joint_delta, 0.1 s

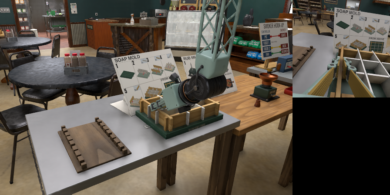R joints 20 45 129 158 51 2, 859 -197 93, 83 0 -55, 1 -100 0, 11. Torso joints 146. Base. Camera 117 307 510, 79 -48 -38, -52 -85 1

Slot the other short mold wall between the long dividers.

R500500500501499500489 B500500500
